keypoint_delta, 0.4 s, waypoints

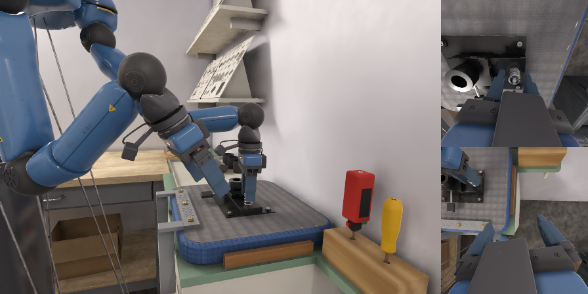R -21 149 467, 47 85 24, 46 0 -89, 94. L 83 257 686, 0 100 0, 9 0 -100, 42. Base. Camera 368, 0 17 98, 100 -1 0

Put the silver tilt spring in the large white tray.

R500500500 L500504500497499540505500460 B500500500
